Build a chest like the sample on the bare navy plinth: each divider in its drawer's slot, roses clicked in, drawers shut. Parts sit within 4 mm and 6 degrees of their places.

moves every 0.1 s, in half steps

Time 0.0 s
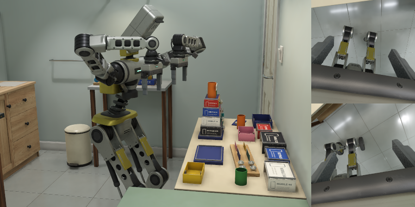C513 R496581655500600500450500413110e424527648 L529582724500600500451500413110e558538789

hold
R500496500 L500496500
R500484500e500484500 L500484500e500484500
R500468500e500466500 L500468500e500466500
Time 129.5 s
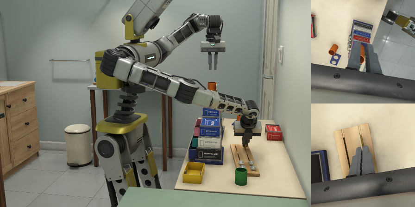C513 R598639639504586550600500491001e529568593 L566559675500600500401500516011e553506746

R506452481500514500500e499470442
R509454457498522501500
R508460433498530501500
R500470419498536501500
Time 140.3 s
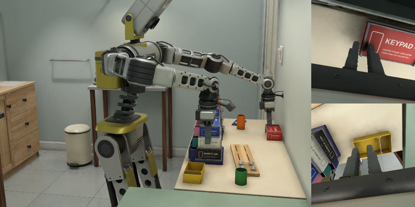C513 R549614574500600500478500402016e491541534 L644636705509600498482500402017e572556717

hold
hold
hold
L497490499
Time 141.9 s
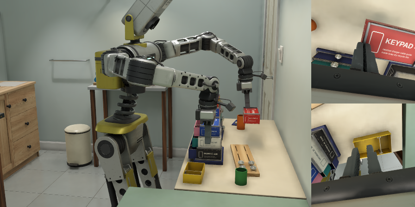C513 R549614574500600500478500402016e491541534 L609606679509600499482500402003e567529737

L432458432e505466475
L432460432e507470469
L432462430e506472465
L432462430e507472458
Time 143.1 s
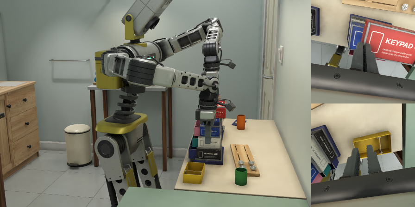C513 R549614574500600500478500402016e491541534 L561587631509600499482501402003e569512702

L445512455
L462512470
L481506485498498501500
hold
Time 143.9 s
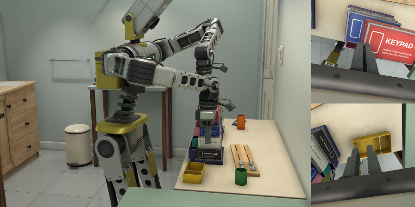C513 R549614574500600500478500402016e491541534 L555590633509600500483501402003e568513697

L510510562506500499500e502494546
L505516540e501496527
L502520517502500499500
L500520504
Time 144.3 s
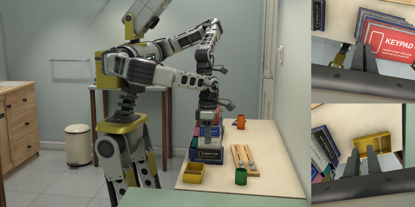C513 R549614574500600500478500402016e491541534 L556594640510600502483504402003e569513704

L502516499
L503508496
L503502496
L503500496
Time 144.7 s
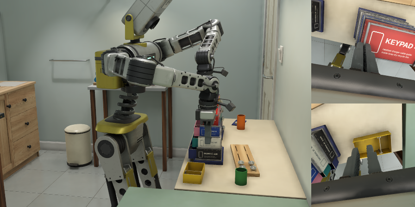C513 R549614574500600500478500402016e491541534 L557596640510599502483504402003e569514703

L502502499498500501500
L500504500496500500500
L501504502494500501500
L501504502
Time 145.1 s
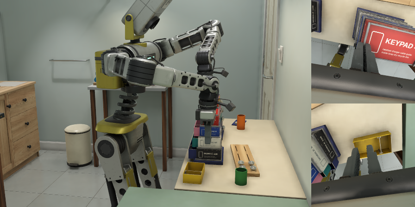C513 R549614574500600500478500402016e491541534 L557596640509600499483501401003e570515704

L501504502496500500500
L498504501
L498504501
L500504500
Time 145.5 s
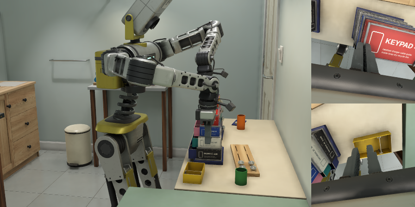C513 R549614574500600500478500402016e491541534 L557597640509600498483499401003e570515706

L500504500
hold
hold
R495504498500490500504 L501500502500500500514
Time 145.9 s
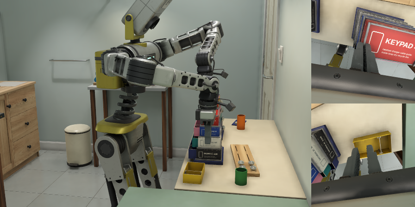C513 R549614574500600500478500402016e491541534 L557598640509600498483499401003e570516705

R488508495500480500500 L501498502
R483510493500472500500 L498480501
R480510492500466500500 L497458499
R479510491500462500500 L500450500
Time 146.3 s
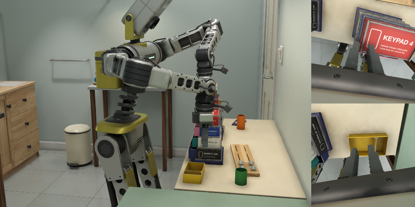C513 R545616573500600500502500400020e488542533 L556592640509600498483499401017e569514707

R480510492500462500500 L500454500
R480510492498464501500 L500472500
R480510492498462501500
R480510492501462502500
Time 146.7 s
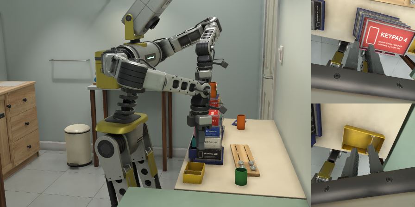C513 R541618571500600500527500404020e484543532 L557587640509600498483499401017e568511708

R483508493501464502500e486494494
R483508493500464500500
R483506493500462500500 L500500500
R481506494500462500500
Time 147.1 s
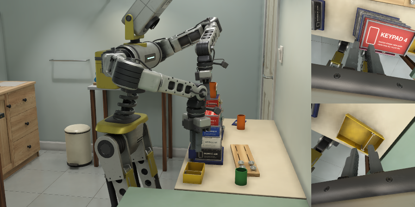C513 R537620570500600500556500417020e481542530 L557587640509600498483499401017e568511708

R480508492500464500500
R482508491500464500500
R483508493500462500500
R481508494500462500500
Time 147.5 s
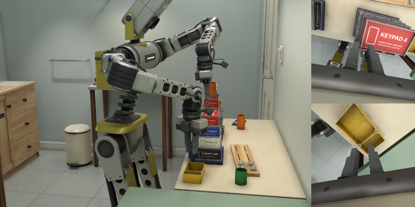C513 R533621568500600500575500433020e477543529 L557587640509600498483499401017e568511708

R480508492500462500500
R480508492500464500500
R480508492500464500500
R482512491500464500500
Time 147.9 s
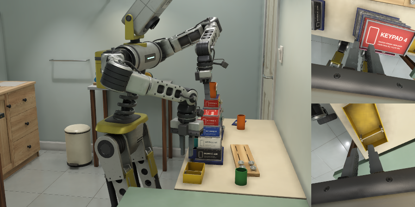C513 R529623567500600500590500457020e472544529 L557587640509600498483499401017e568511708

R486516494500466500500e493498499
R489516497500472500500
R495512498500480500500
R497508499500490500500
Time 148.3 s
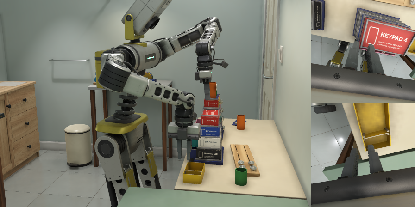C513 R526626566500600500598500478020e471544528 L557587640509600498483499401017e568511708

hold
hold
R505514513500500500500
R507530526
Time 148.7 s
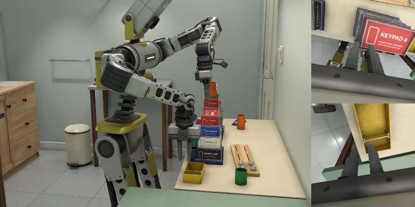C513 R527628567500600500598500479020e472544529 L556587640509600498483499401017e568511708

R508546532
R508552532
R505548522
R502536508
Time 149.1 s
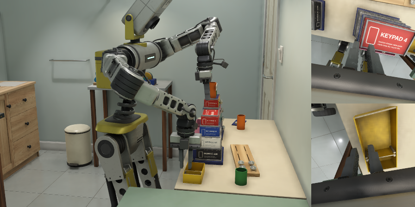C513 R528639573500600500598500478020e480549531 L557587640509600498483499401017e568511708

R501520502
R500506500
hold
hold
R500500500500500500480 L508492520502500504500e495494525
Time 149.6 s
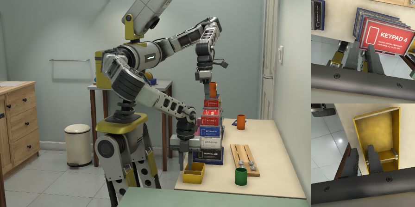C513 R528640573500600500598500478020e481551531 L557587640509600498483499401017e568511708

R500496500 L517482545501500506500
R500478500e499484498 L523474565502500508500
R503454501 L525470573503500510500
R506430503 L520476564503500510500
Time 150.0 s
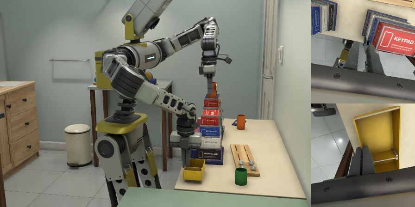C513 R528636573500600500598500478001e480548531 L561582653503600499483500401017e566511723

R509414509498498501500 L515482546501500506500
R513404516 L508490523
R517400523
R516400530
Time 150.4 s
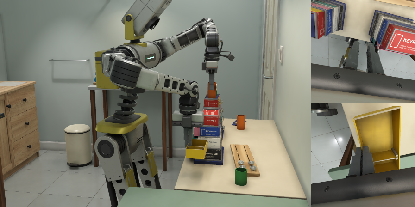C513 R531615577500600500598500479001e479540530 L563579659500600499483500401017e564513731

R515404537500498500500e522456507
R512406544e530450514
R508410550
R502416560
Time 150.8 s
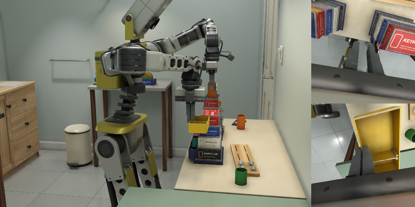C513 R534594586500600499598500480001e486531533 L563580659500600500483500401017e564513730

R497422567502498499500
R489432578
R481448584501498502500
R476472592e561464547
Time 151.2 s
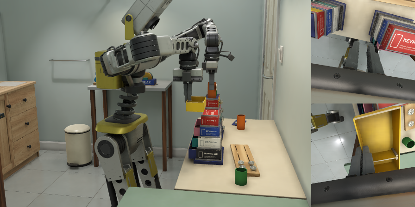C513 R532580600501600500598499481001e496522540 L563579659500600500483500401017e564512730

R473498595e565468556
R478530591
R487558579500498500500
R499576564
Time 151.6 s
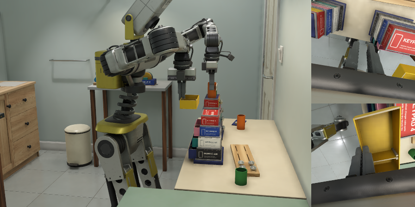C513 R527585622500600499598500482001e511519552 L563579659500600500483500401017e564512730

R510580549
R510568533
R510550519
R507526510
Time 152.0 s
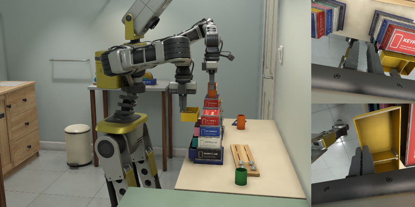C513 R529599630499600499598500482001e521527561 L563579659500600500483500401017e564512730

R504508503
R500500500
hold
R500500500
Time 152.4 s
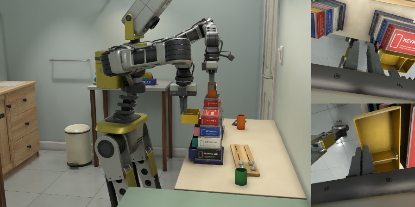C513 R529601630500600499598500482001e521528561 L563579659500600500483500401017e564512730

R505504497502500499500
R509506495
R511506494502500499500
R512504496
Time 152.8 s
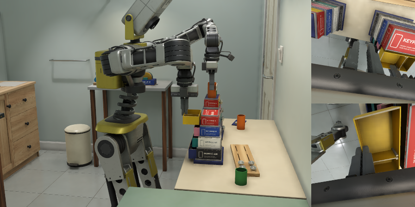C513 R531602629500600501598500482001e520529560 L563579659500600500483500401017e564512730

R512502498e499496498
R512500498e500492504
R512500498e500496500
R511500499
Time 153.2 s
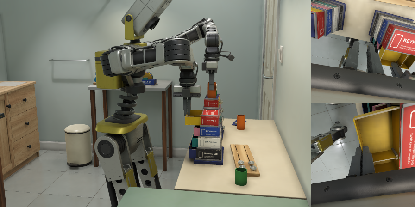C513 R533602629500600501598500483001e520528560 L563579659500600500483500401017e564512730

R508500498
L500502500501500502500
hold
hold
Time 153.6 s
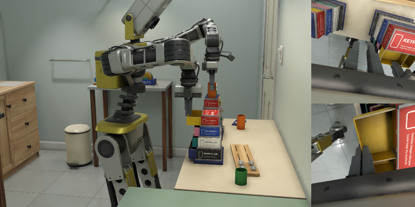C513 R534602629500600501598500483001e520528560 L563580659500600500483500401017e565512730

R519500497
R537500494
R540500495
R533500494
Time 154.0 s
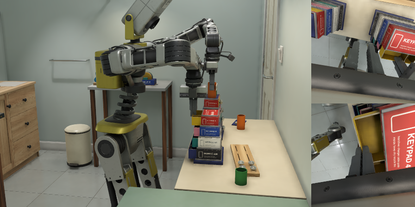C513 R540602628500600501598500482001e521529560 L563580659500600500483500401017e565512730

R519500497
R506500499
hold
hold
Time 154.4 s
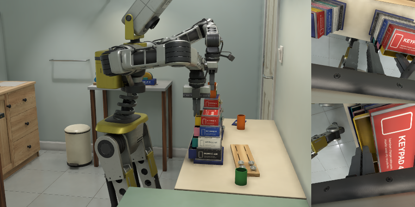C513 R543602627500600501598500483001e521529560 L563580659500600500483500401017e565512730

R500500500500500500510 L523508509500502500540
R500498500 L547520521500502500540
R500480500 L565530534500504500540
R499462498 L575536544500504500540
